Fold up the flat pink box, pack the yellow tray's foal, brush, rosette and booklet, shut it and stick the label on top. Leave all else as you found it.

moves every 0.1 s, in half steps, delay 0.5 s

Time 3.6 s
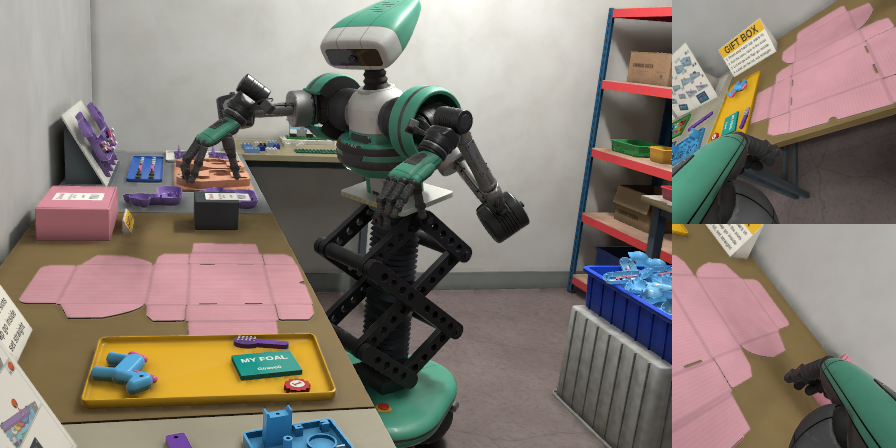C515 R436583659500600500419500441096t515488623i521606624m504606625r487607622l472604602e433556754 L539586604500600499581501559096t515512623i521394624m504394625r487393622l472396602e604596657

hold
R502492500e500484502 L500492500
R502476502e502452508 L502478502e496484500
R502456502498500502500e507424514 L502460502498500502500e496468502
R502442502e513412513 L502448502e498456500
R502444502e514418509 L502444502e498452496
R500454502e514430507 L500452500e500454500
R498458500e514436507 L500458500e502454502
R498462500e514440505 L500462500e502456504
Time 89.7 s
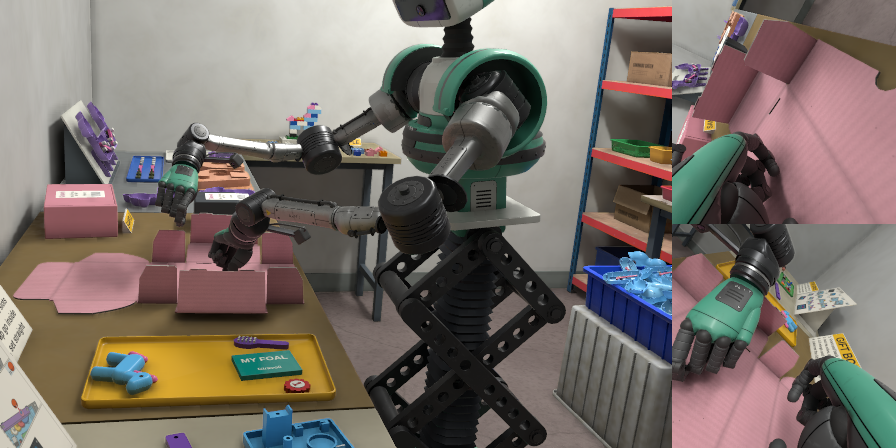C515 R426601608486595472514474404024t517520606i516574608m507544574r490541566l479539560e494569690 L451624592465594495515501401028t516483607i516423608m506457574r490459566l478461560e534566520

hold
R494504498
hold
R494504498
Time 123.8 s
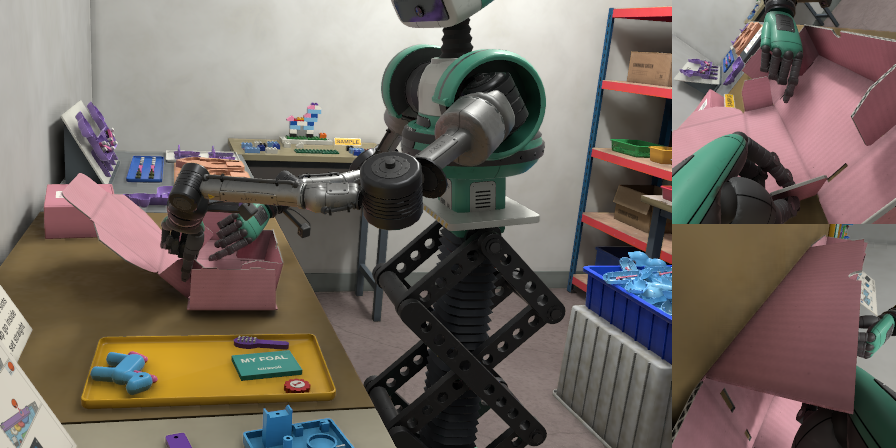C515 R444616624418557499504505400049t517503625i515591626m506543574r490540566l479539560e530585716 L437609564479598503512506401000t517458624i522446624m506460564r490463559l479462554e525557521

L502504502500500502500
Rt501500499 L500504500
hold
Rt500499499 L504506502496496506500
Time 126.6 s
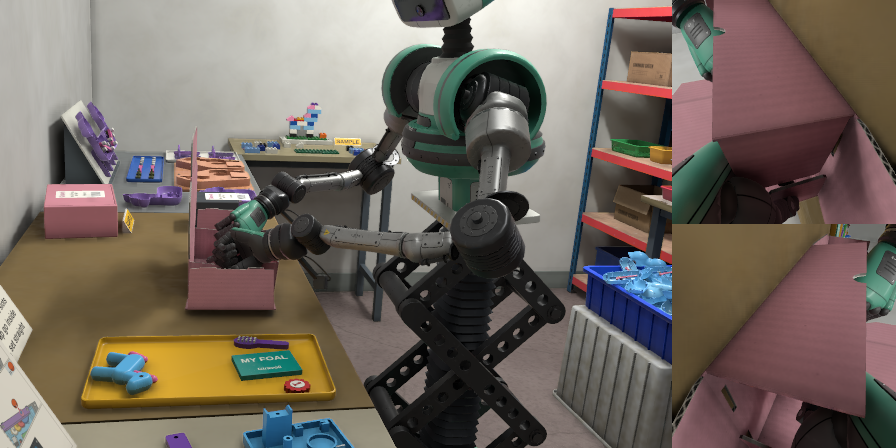C515 R442618624418558500504505400049t516503625i515591626m506543574r490540566l479539560e529585716 L447613569418550473533502406000t517458624i522445624m505460565r490463559l479462554e562571512

Lm500500498
Rt500501500 Lm501500497
R496514502 Lm501500496
Lm501501497
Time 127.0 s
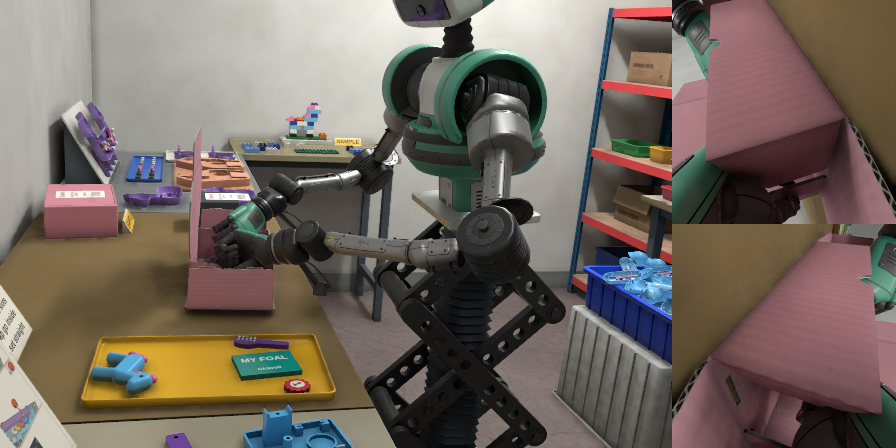C515 R441619624418558500504505400049t516503625i515591626m506543574r490540566l479539560e528584715 L447613569414544473532504405000t518458624i522445624m505460565r490463559l479462554e565574515

Lm501501499
R498512504t500496500i500504500 L496508498t502483493m500501502
R498506508t500489499i500510500 L496506496498500504500
R500498510t501486498i500514498 L494504496m499500503
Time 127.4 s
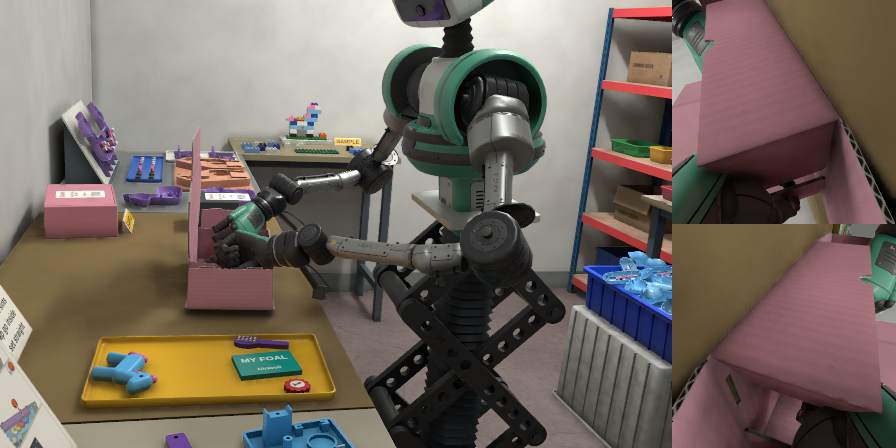C515 R441619624418558500504505400049t516503625i515591626m506543574r490540566l479539560e528584715 L447613569413541472533504406000t517458624i522446624m506459563r490463559l479462554e567577517

R502484510t501486497 L494502496498500502500m499499506
R502462510498500504500t501491497 L494500498m499499506
R502430510498500498500 Lm499499506
R504414510495498488500t502500500 Lm500499505
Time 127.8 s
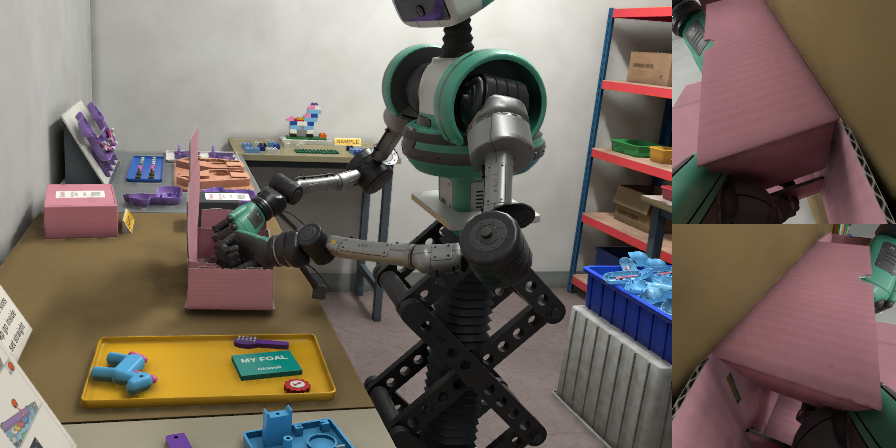C515 R441619624418558500504505400052t516501625i515593626m506543574r490540566l479539560e527584715 L447613569414542472533504406000t517458624i522446624m506460561r490463559l479462554e567577517

R507426516491498476500t500503502 Lm501499503
R509446522489498469500t498504502
R509456524486498465500t497502501
R509460526486498465500
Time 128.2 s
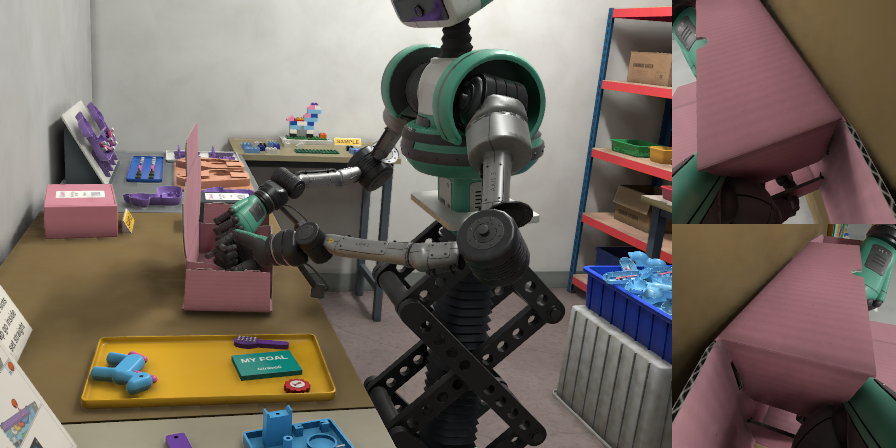C515 R441613626418557500504505400073t517485621i515603624m506543574r490540566l479539560e528583718 L446613569414542472533503406000t517458624i522445624m505460564r490463559l479462554e566576516

R507464532486496465500
R506468540482494467500
R503474554479494469500
R501480566477492471500
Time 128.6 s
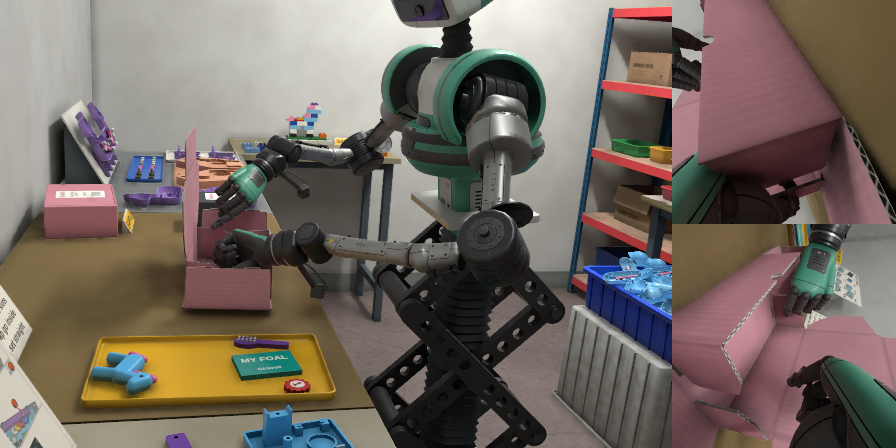C515 R444599630429570494506498400071t517488623i515603624m506543574r490540566l479539560e522575724 L446613569414541472533504406000t517458624i522445624m505459564r490463559l479462554e566576516

R496486576473490473500
R494490576471490475500
R495498566471490477500
R498504552471488477500
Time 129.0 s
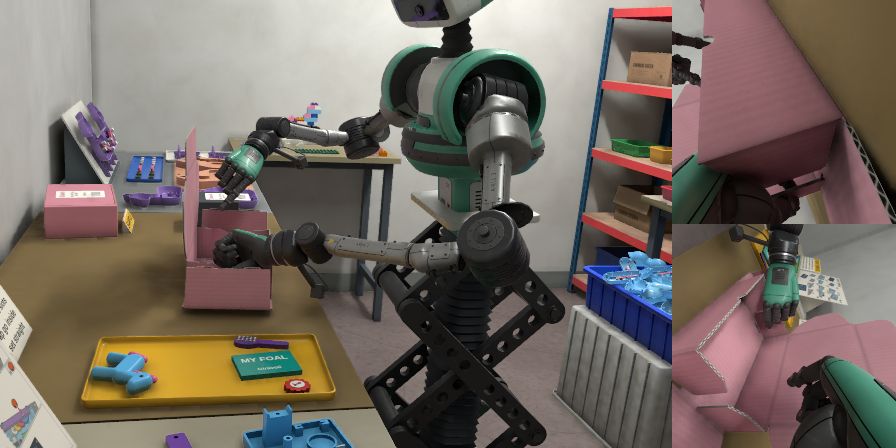C515 R446592637448584483507485401071t515488623i515604624m506543574r490540566l479539560e520565731 L446613569414542472533504406000t517458624i522445624m505459564r490463559l479462554e566576516

R501512532469488479500
R503516516471486479500
R504520508471486479500
R504516506475488481500
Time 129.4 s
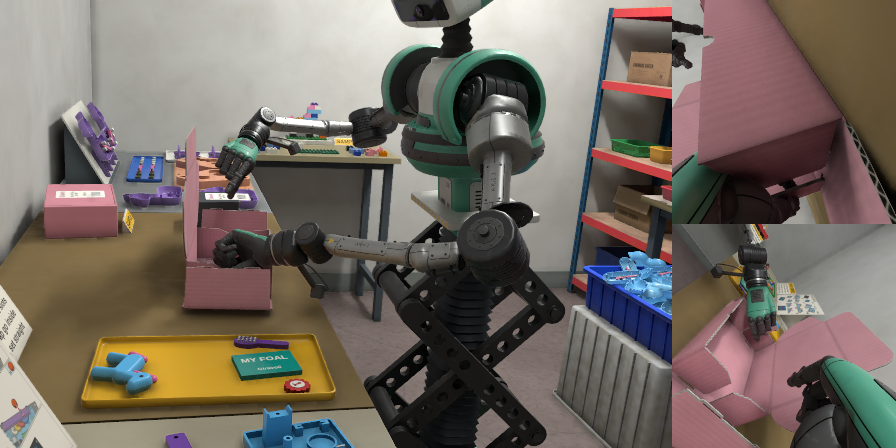C515 R446590650464587466508467406071t515488623i515604624m506543574r490540566l479539560e525559738 L446613569414542472533503406000t517458624i522445624m505459564r490463559l479462554e566576516

R504510502485492489500
R502504500
hold
hold
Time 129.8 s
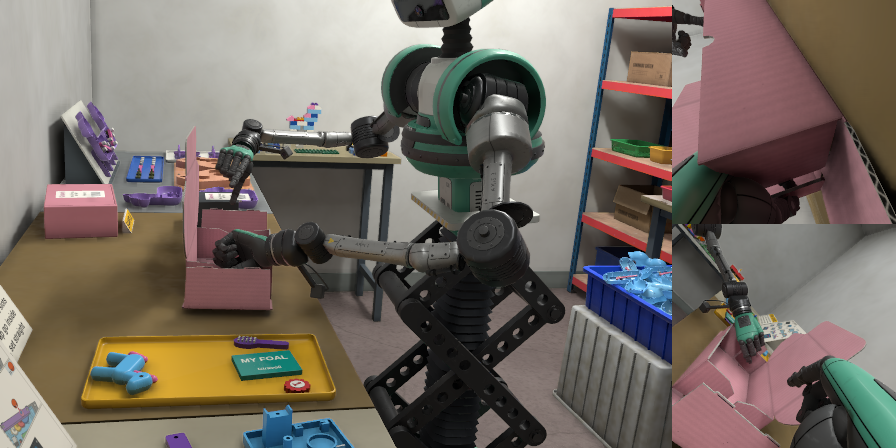C515 R447591657483580443510444418071t515488623i515604624m506543574r490540566l479539560e527565735 L446613569414542472533503406000t517458624i522445624m505459564r490463559l479462554e566576516

hold
hold
R498500498
hold
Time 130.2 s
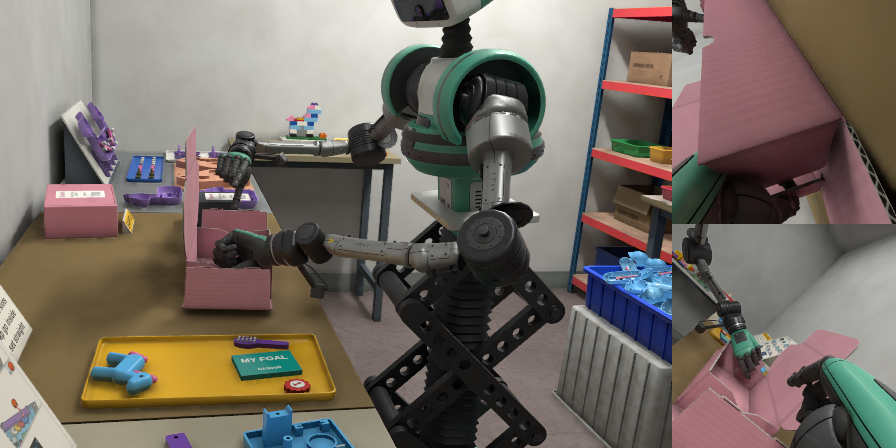C515 R448593658491575435510435424071t515488623i515604624m506543574r490540566l479539560e525569731 L446613569414542472533503406000t517458624i522445624m505459564r490463559l479462554e566576516

R500500498
hold
hold
hold
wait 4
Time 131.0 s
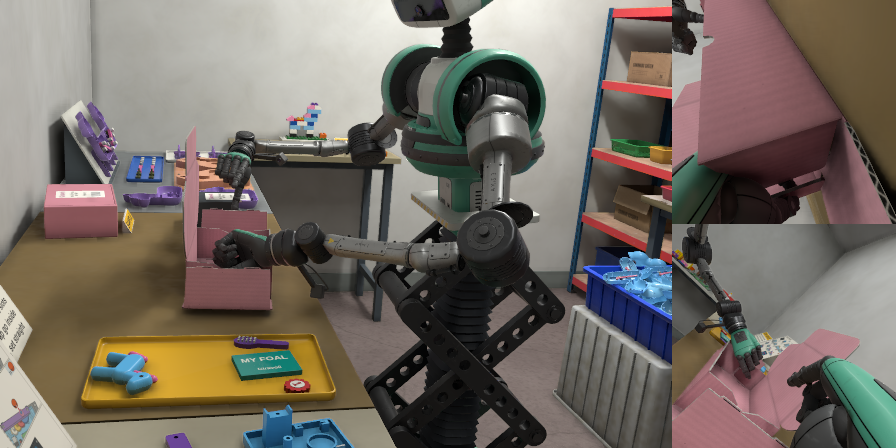C515 R448593657491576435510436424071t515488623i515604624m506543574r490540566l479539560e525569731 L446613569414542472533503406000t517458624i522445624m505459564r490463559l479462554e566576516

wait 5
Ri501502499m500500504
Ri504502499m499502520
Ri507502499m498522541
Ri507504499m500555543
Rm501553527
Ri502504499m502535508
Rm501516500
hold
R500502500
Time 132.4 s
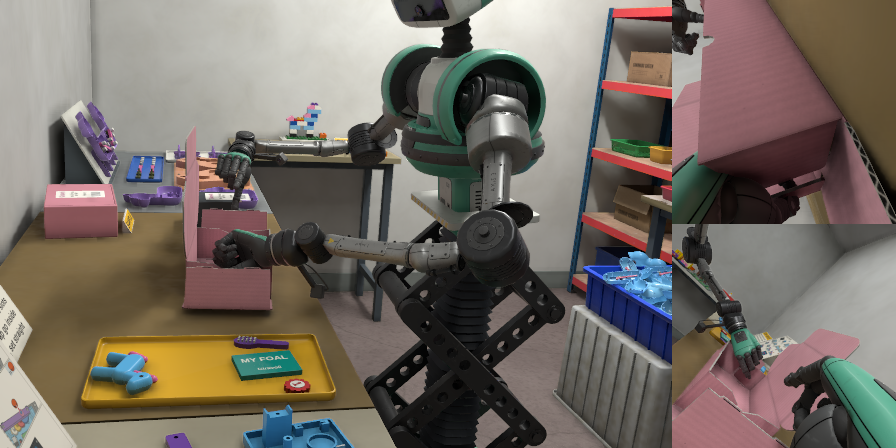C515 R448593657491576435510436424076t515488623i521602625m505555609r490540566l479539560e525569731 L446613569414542472533503406000t517458624i522445624m505459564r490463559l479462554e566576516

R502532492500502500500
R503572484m500501500
R507586468500502500500
R508576454
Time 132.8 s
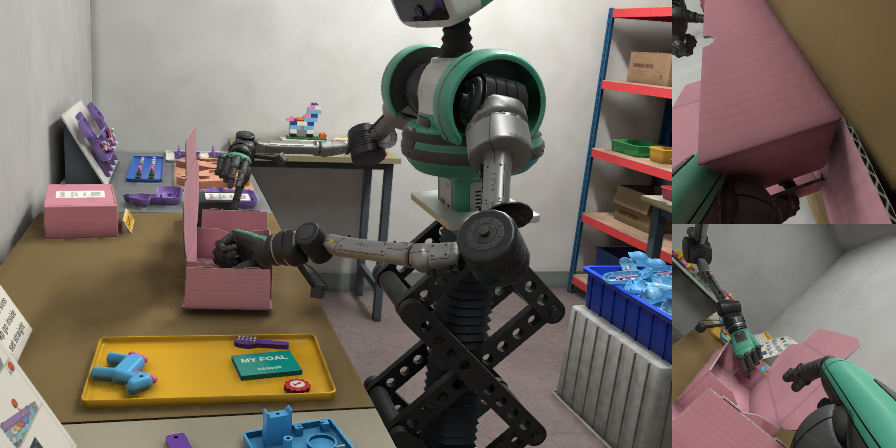C515 R448593657491576435510436424096t515487623i524606624m506604626r490540566l479539560e525569731 L446613569414542472533503406000t517458624i522445624m505459564r490463559l479462554e566576516

R507548446
R505520444
R504492450e494504494
R504472460e494494502
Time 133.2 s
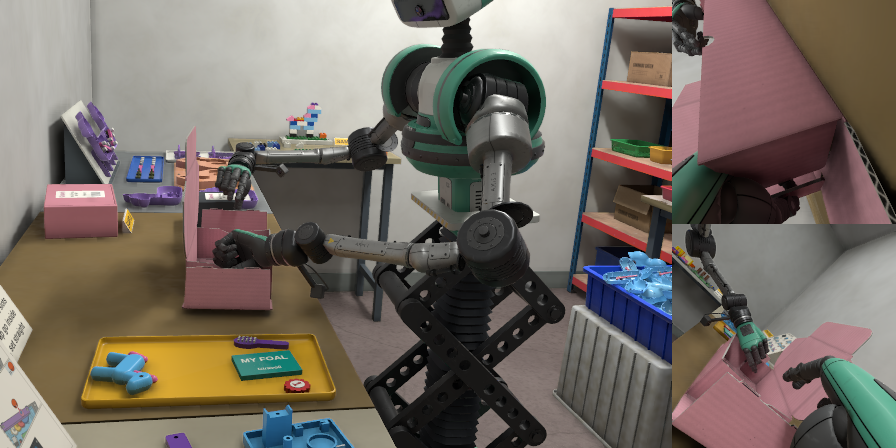C515 R448603655490575435509436424096t515488623i524606624m506606625r490540566l479539560e526572729 L446613569414542472533503406000t517458624i522445624m505459564r490463559l479462554e566576516

R504456464e494492504
R504454460e492494500
R505470470t500503501
hold
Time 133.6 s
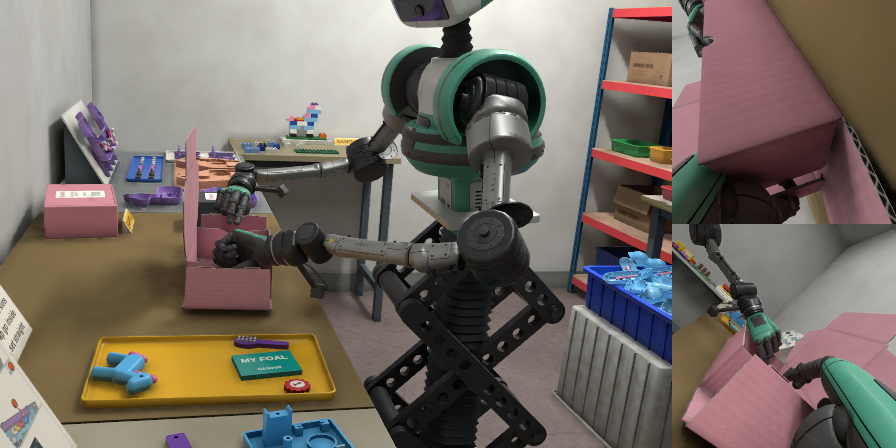C515 R450611644490575435509436424096t515488623i524606624m506606625r490540566l479539560e526578722 L446613569414542472533503406000t517458624i522445624m505459564r490463559l479462554e566576516

Rt501505502
hold
Rt501505502
Rt501505502
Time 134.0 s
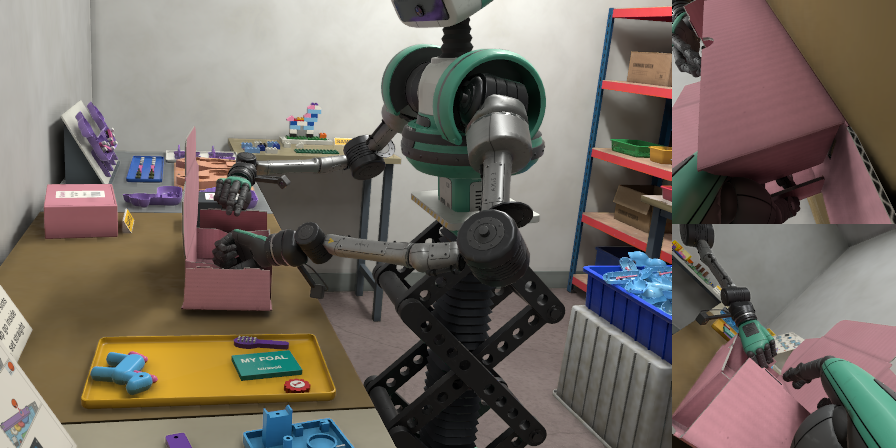C515 R451603636490576436509436424096t515485622i524606624m506606625r490540566l479539560e524577723 L446613568414541471533503406000t517459624i522446624m505459565r490463559l479462554e566576516

hold
Rt501505501
hold
R500498494498500500500i500496501m500496500
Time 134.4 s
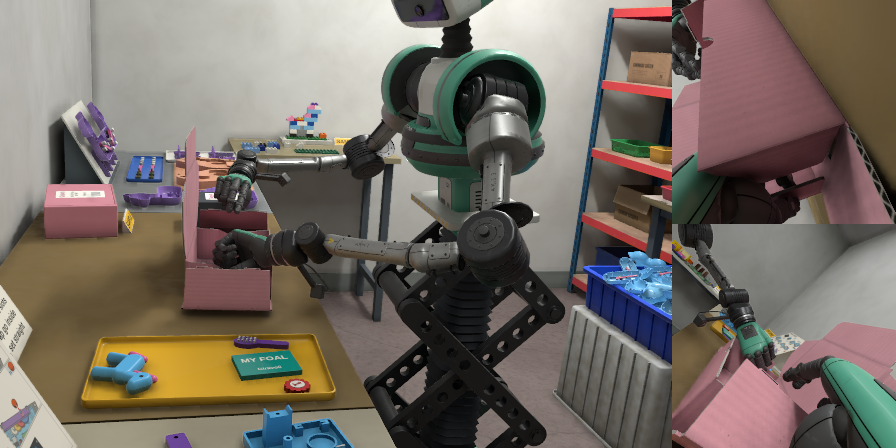C515 R451602635490576436509436423096t515486622i524606624m506606625r490540566l479539560e524577723 L446613568414541471533503406000t517459624i522446624m505459564r490463559l479462554e566576516

R501492484494502500500t500503501i500491501m500490500
R503488474492502500500i500487501m500488500
R503492474494502500500t500502501i500488500m500488500
R503496474i500489500m500488500
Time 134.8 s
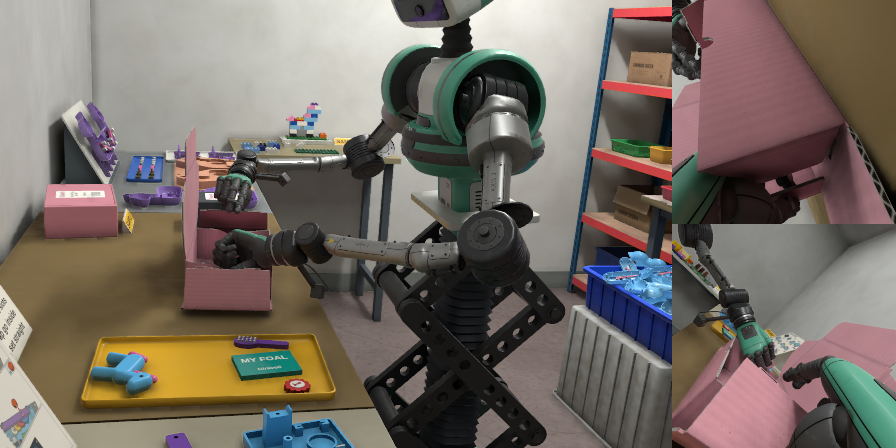C515 R451602635490576436509436423096t515487622i524606624m506606625r490540566l479539560e524577723 L446613568414541471533503406000t517459624i522446624m505459564r490463559l479462554e566576516

R503498476t501509503i500501500m500501500
R501500476t501512504i500503501m500503500r500500498l500500498
R501502480498500500500t501513503i499500500m500500499
R501502484t501511502i500496500m500496500r500500497l500501498
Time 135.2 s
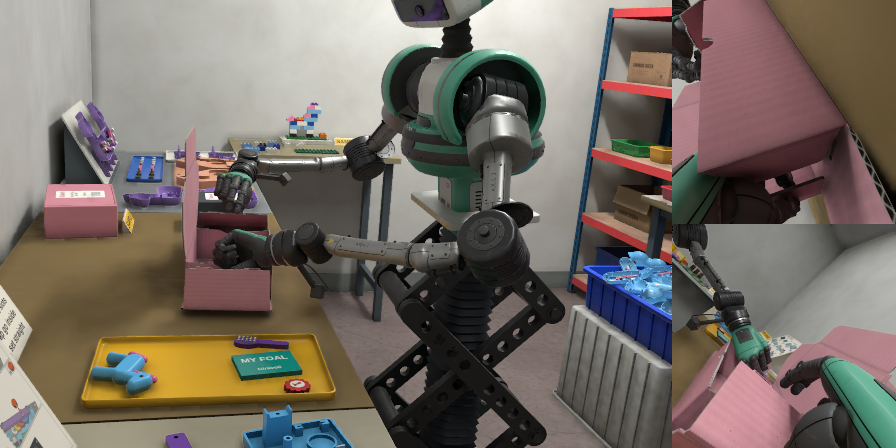C515 R451600632489574434508434425092t514488622i524594626m506595625r490540566l479539560e524577722 L446613568414541471533503406000t517459624i522446624m505458565r490463559l479462554e566576516

R502504492t500507500i500498500m500497500r500501498
R500504500
R498504504i500499500l501500499
R498502504t500503500m500499500
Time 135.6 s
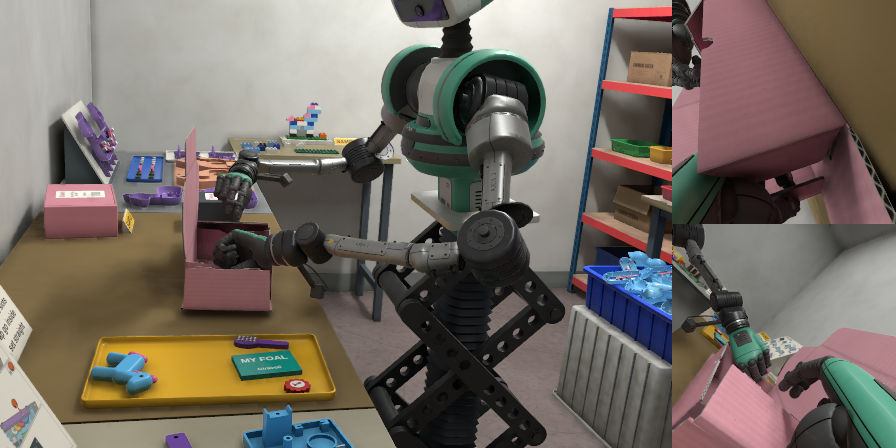C515 R452599627488574433508434426082t515495625i524591626m506592625r490540565l479539559e523579720 L446613568414541471533503406000t517459624i522446624m505458565r490463559l479462554e566576516

Rt500504500i500498500m500498500
hold
Rt500504500i500498500m500498500
Rt500504500m500498500
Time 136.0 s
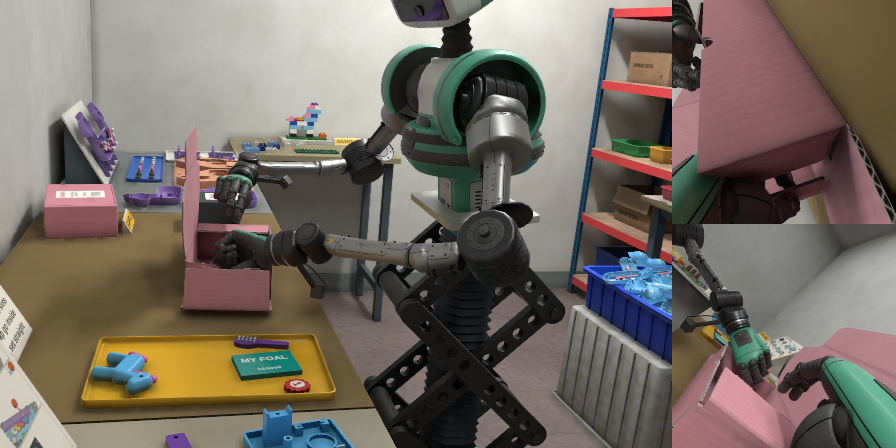C515 R452600626488573433508433426072t515502625i523589626m506589625r490541563l478540557e523579719 L446613568414541471533503406000t517459624i522446624m505458565r490463559l479462554e566576516

Rt500504500i500498500
Rt500505500i500498500m500498500
Rm500498500
Rt500505500i500498500m500498500
Rt500505500i500497500m500498500
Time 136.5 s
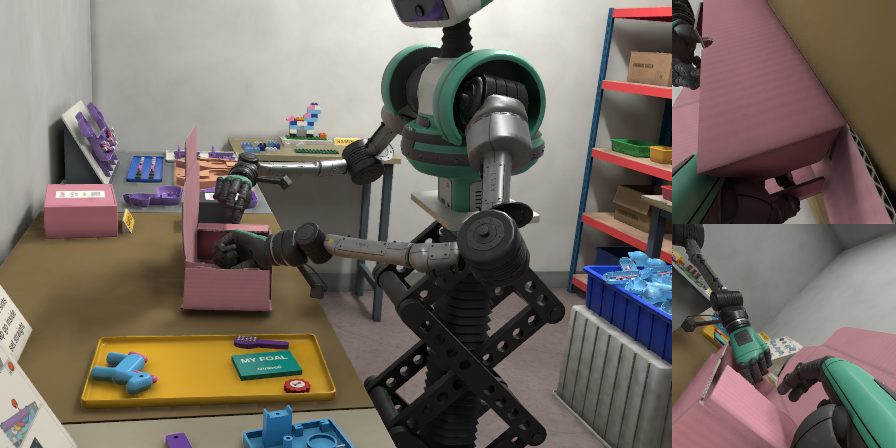C515 R452600627488573433508433426069t515503625i523586626m506587625r490541563l479540556e523579719 L446613568414541471533503406000t517459624i522446624m505458565r490463559l479462554e566576516

Rt500505500m500498500
Rt500506499i500497499m500497499
Rt500497499i500500499m500499500r500500502l500500502
R502500496i501495499m500495500r500499503l500499503
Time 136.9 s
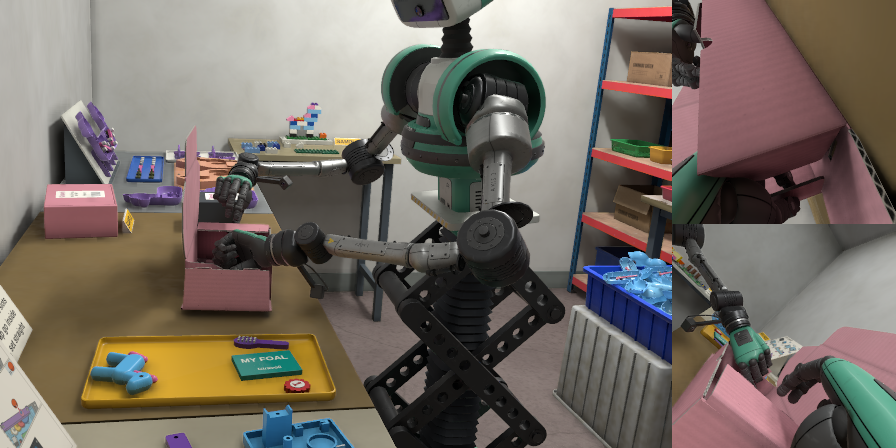C515 R452600627488573433508433426064t515505625i523584626m506584625r490541563l479540556e523579719 L446613568414541472533503406000t517459624i522446624m505458565r490463559l479462554e566576516

R504500494
R504504490508502502500i500495500m500495500
R501506488524502503500i500496500m500495500r500500501
R501506488534500504500i500496500m500495500
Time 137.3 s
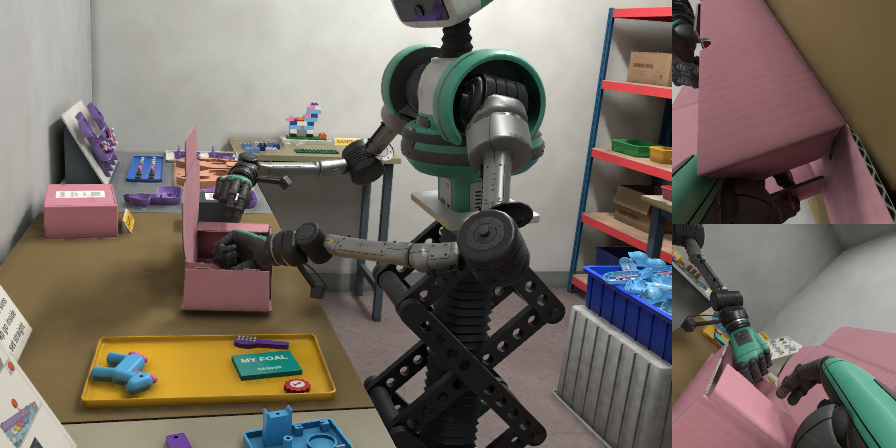C515 R452600627488573433508433426058t515508625i523580626m506582625r490541563l479540556e523579719 L446613568414541472533503406000t517459624i522446624m505458565r490463559l479462554e566576516

R501508488538500504500i500496500m500495500
R500512490538500504500i500496500m500495500
R500512492538500502500i500496500m500495500e462470502
R500514494532500503500m500495500e468476497
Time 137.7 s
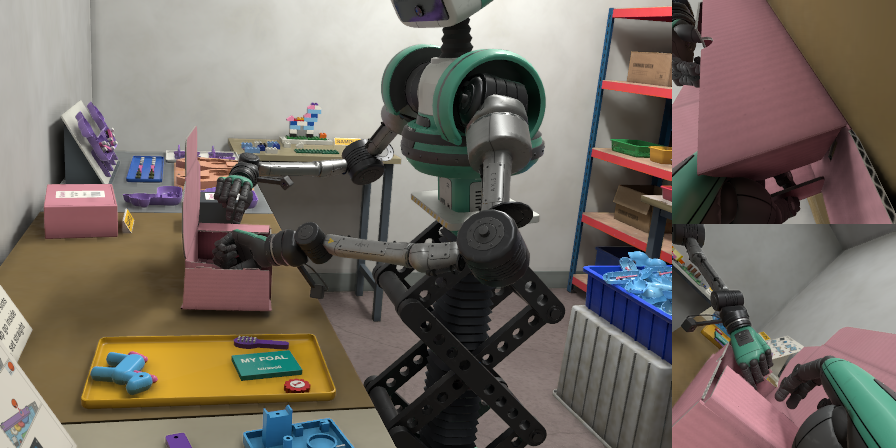C515 R452600626488574433508434426059t515502624i524576625m506577625r490540565l479539559e523579720 L446613569414541472533503406000t517459624i522446624m505458565r490463559l479462554e566576516

R500512496524500503500i500496500m500495500
R500508500514500501500i500502500m500495500
R500506504506500502500m500495500
R500506506t500505500i500501500m501500500
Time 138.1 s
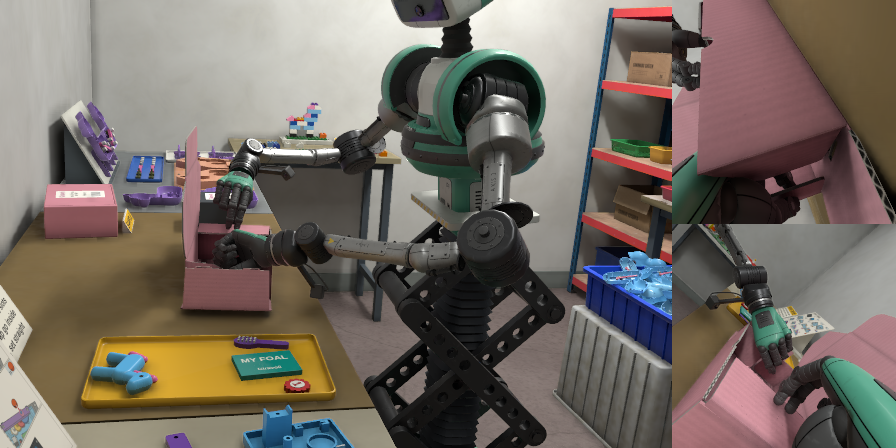C515 R452603624485589456509457410052t515503624i524571625m506570625r490540566l479539559e516573722 L446613569414541472533503406000t517459624i522446624m505458565r490463559l479462554e566576516

R500506506500500500500t500513500i499495500m500499499r500500499l500501499
R498506506r500501498l500501498
R498506506t501511500i500495499m500495498r500500497
R498506506t501508500i500495499m500492498r500500497l500500498
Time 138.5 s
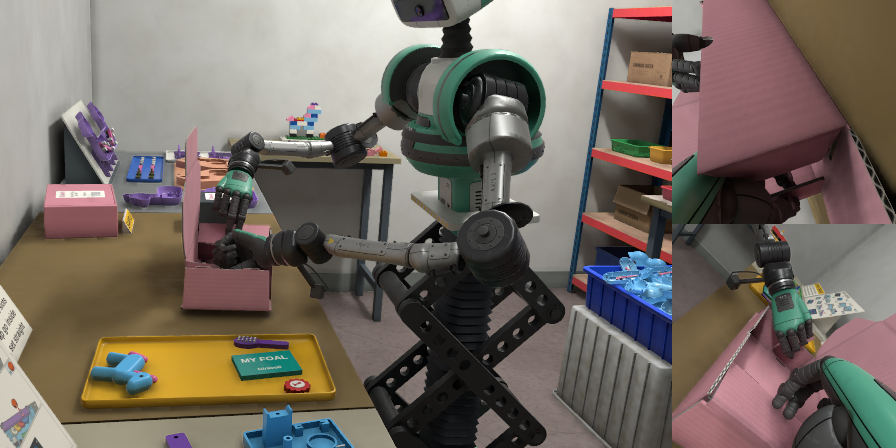C515 R452606624484595474510475404047t515503624i524567625m506564625r490540566l479539559e511569721 L446613569414541472533503406000t517459624i522446624m505458565r490463559l479462554e566576516

R498506506t501508500i500494499m500491498r500501498
R498508506t501509499i499495499m499492498r500501498l500500498
R498508508t501511499i499494499m499493498
R498510508t501511499i500495500m500493498r500500499
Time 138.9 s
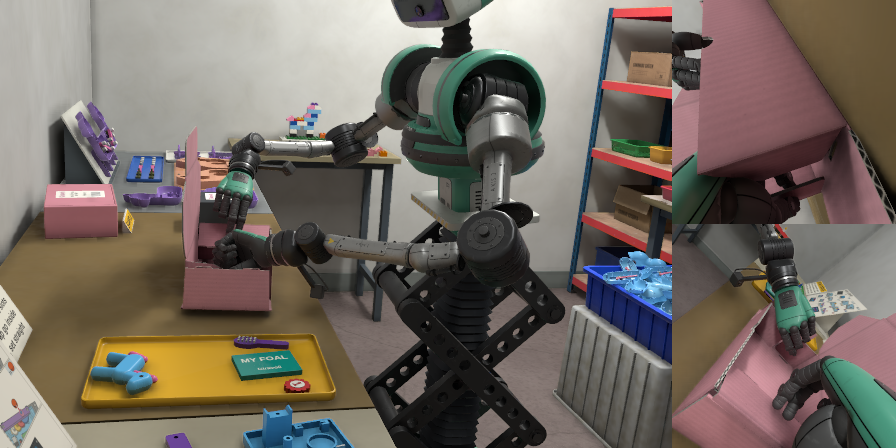C515 R452607625483595474510476403041t515509624i523566625m506563625r490540566l479539559e512569722 L446613569414541472533503406000t517459624i522446624m505458565r490463559l479462554e566576516

R498510508t502510499i500495500m500491498r500500499
R498510508t502510498i499492498m499489496l501501499
R500510508t502511498i499490497m499488495r500501499
R500514508t502511498i499491497m499487494r500501499
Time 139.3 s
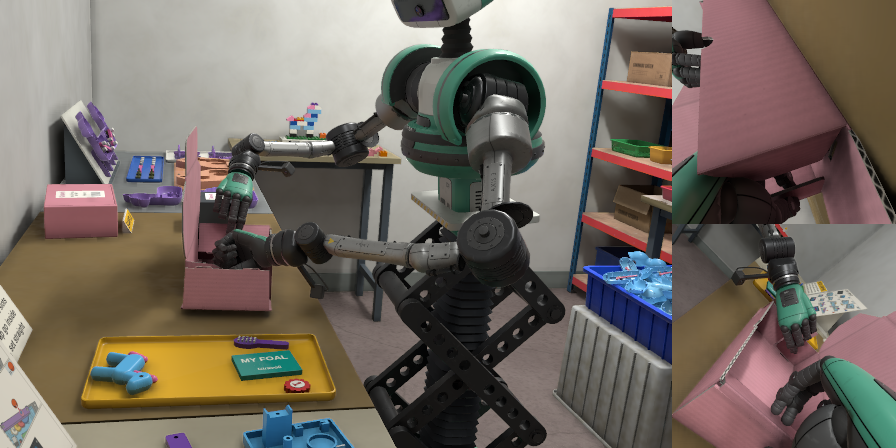C515 R452608627483595474510476403025t515517624i523559624m506556624r490541562l478540556e512569722 L446613569414541472533503406000t517459624i522446624m505458565r490463559l479462554e566576516

R500522510498502502500t503512498i498491497m499487494r500500499l500500499
R498526510496502502500t503513498i498491497m499486494r500500499
R498526508496500500500t504513497i498490496m501485492r499500499l500500499
Rt504516496i498492497m502488494r499501499
